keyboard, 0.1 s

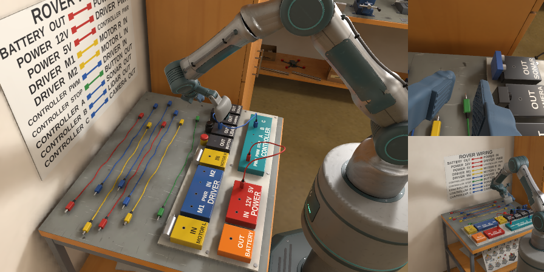R 18 609 938, 25 70 67, 89 11 -44, 26. Base. Camera 726, 4 65 76, 100 -5 0

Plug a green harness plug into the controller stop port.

> a1 f15 i1 q4 l5
